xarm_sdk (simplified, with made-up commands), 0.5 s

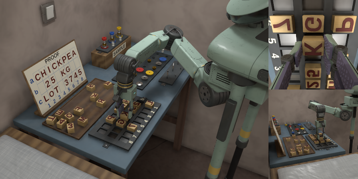R 511 236 57, 0 0 -100, 97 26 0, 35. Base. Camera -145 913 852, 54 -61 -58, -74 -68 2
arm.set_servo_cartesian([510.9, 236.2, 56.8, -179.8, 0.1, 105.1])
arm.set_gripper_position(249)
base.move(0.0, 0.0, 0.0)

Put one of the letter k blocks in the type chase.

arm.set_servo_cartesian([510.6, 235.2, 49.5, -179.9, 0.1, 105.1])
arm.set_gripper_position(202)
